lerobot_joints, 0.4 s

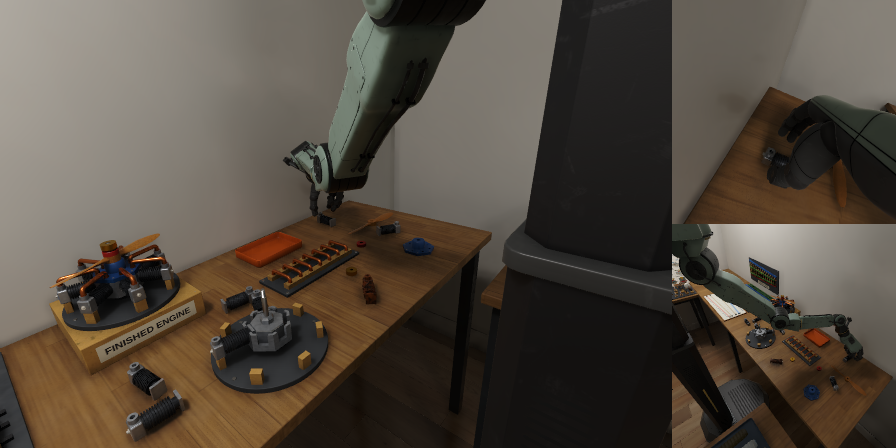R joints 31 43 47 -30 -64 76, 700 -460 56, 25 -2 -97, -9 -100 0, 57, tips 19 18 149, 30 94 150, 8 94 150, -13 48 80. Torso joints 646. Base. Camera -128 380 475, 63 -68 -38, -75 -66 -5
{"j1.pos": 30.9, "j2.pos": 42.9, "j3.pos": 47.2, "j4.pos": -30.3, "j5.pos": -63.6, "j6.pos": 76.2, "grip.pos": 49, "thumb_x.pos": 19.3, "thumb_y.pos": 18.1, "thumb_z.pos": 148.7, "index_x.pos": 30.5, "index_y.pos": 93.8, "index_z.pos": 149.9, "middle_x.pos": 7.8, "middle_y.pos": 93.9, "middle_z.pos": 149.9, "ring_x.pos": -13.5, "ring_y.pos": 48.2, "ring_z.pos": 79.6, "t1.pos": 646.4, "forward.pos": 0.0, "left.pos": 0.0, "turn_left.pos": 0.0}

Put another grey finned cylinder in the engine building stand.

{"j1.pos": 30.8, "j2.pos": 42.9, "j3.pos": 46.0, "j4.pos": -30.7, "j5.pos": -62.5, "j6.pos": 77.0, "grip.pos": 42, "thumb_x.pos": 19.3, "thumb_y.pos": 24.1, "thumb_z.pos": 148.7, "index_x.pos": 30.5, "index_y.pos": 89.8, "index_z.pos": 149.9, "middle_x.pos": 7.8, "middle_y.pos": 88.9, "middle_z.pos": 149.9, "ring_x.pos": -13.5, "ring_y.pos": 48.2, "ring_z.pos": 79.0, "t1.pos": 646.4, "forward.pos": 0.0, "left.pos": 0.0, "turn_left.pos": 0.0}
